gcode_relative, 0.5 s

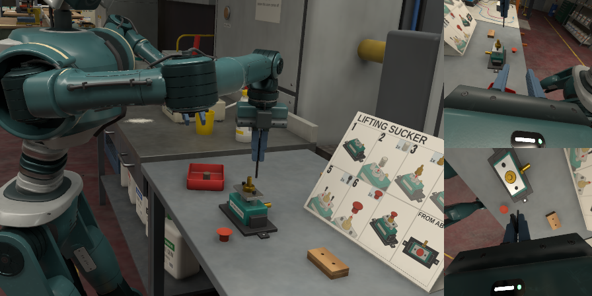R 480 -40 201, 0 1 -100, 99 11 0, 4. L 309 244 200, 25 -90 -35, -96 -27 0, 36. Base. Camera 417 -1061 547, -2 95 -31, 100 4 5

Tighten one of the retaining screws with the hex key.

T1 G91 G1 X-9.4 Y43.1 Z2.2 A0.0 B-0.6 C49.1 S0.0
